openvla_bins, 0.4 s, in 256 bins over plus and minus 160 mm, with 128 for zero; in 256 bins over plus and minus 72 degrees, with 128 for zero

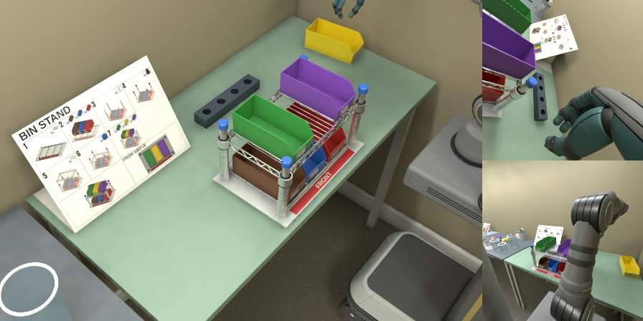R 299 -418 1492, -9 59 80, -99 4 -15, 16, tips 13 25 104, 18 53 105, 3 54 106. Base. Camera 1146, 1 -67 -74

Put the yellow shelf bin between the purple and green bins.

165 91 192 132 143 156 50 128 128 128 128 128 128 128 128 128 128 128 128
